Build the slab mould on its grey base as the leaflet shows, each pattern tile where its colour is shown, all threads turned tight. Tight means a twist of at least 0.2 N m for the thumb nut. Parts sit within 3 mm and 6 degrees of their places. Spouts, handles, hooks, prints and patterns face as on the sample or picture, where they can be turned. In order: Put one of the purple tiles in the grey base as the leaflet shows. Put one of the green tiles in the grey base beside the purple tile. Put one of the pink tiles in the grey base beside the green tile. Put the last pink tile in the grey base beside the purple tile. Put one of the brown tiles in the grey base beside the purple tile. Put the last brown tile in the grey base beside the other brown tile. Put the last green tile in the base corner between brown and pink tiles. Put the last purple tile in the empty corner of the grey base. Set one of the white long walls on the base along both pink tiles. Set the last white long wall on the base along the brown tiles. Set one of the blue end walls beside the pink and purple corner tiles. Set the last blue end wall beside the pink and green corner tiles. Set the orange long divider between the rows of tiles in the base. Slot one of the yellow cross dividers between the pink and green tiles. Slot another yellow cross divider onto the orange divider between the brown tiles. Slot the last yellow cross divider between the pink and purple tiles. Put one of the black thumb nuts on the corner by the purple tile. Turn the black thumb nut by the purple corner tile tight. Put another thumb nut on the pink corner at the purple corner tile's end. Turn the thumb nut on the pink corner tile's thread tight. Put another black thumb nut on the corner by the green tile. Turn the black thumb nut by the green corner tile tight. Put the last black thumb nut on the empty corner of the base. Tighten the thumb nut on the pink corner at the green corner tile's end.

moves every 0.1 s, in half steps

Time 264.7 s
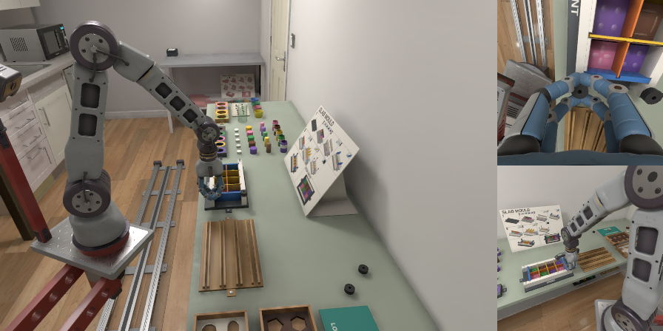C529 R465657480500600500598500521000t519497645i518504644m482506646r482496645e404527456

R497498501500620500500
R497498501500620500500
R497498501500620500500r500525485
R497498501500620500500
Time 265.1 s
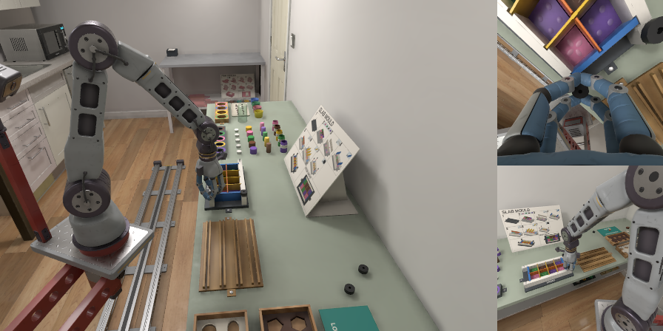C529 R465657480501600501581500442000t519497645i518505645m482506646r482496645e404527455

R499498502502620501500
R499498502500620500500
R500498500500620500500
R500498500500620500500t499516491
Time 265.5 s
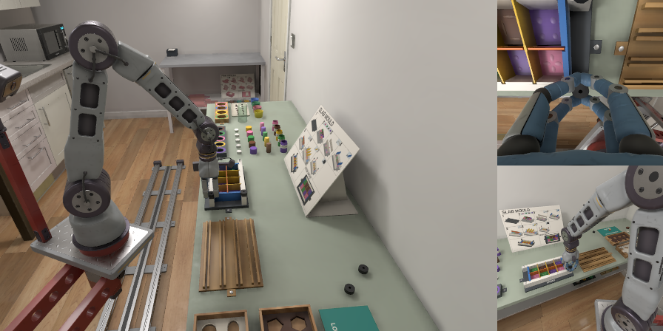C529 R465657480501600501501501400000t519498645i518504645m482505645r482497645e404527455

R499496502500620500500
R499496502499620502500
R497498501500620500500
R498498499500612500500t499516491
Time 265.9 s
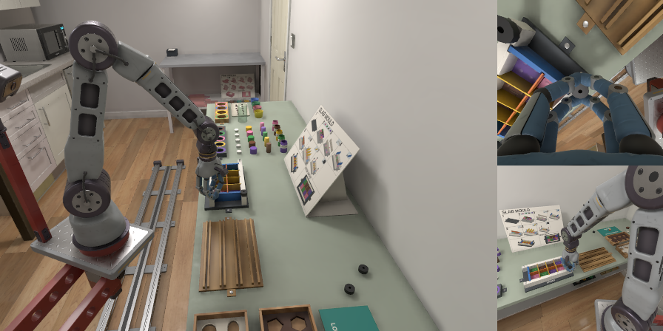C529 R465657480501600500434501425000t519498645i518504645m482505646r482497645e404527455

R497496501500574500500i500476486
R499498502
Rt499515492i500479488m500477486r500522487
Rt499517490i500477486m500474484r500525485
hold
R499498502500498500500t499515492i500479488m500477486r500522487
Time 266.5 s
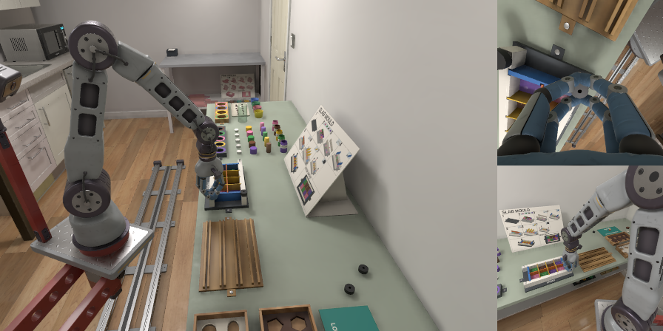C529 R465657480501600500413501450000t519497645i518503644m482504645r482497645e404527455

R499498502500494500500t499505497i500491495m500489494r500510494
R499498502500468500500t499494501i500505501m500504500r500496500
R499498502500426500500t499490501i500510502m500509501r500490501
R499498502500392500500t499488502i500511502
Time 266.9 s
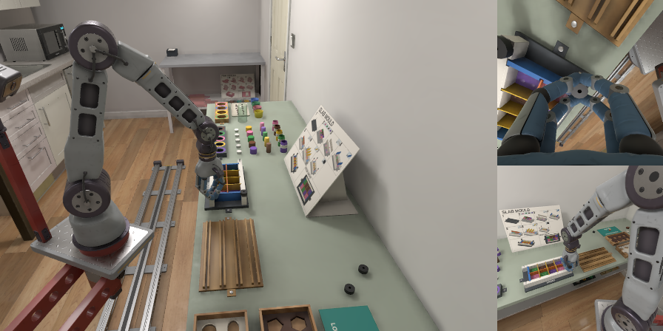C529 R465657480501600500426501432000t519494645i518507645m482506645r482493645e404527455

R499498502500380500500t499490502i500509502m500509502r500492502
R500500500500378500500t499496501i500506501m500504501r500497501
R500500500500380500500t500501500i500501500m500501500
R500500500502380501500i500498500r500501500
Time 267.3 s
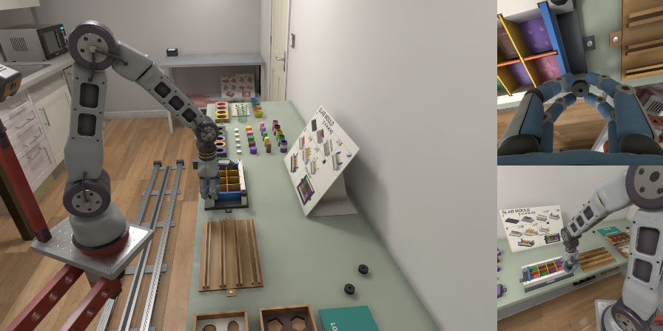C529 R465657480501600500501500400015t518485647i518516647m482514647r482486647e403527455

R500500500502380501500
R501500498500380500500
R500500500501380498500
R500500500501380498500
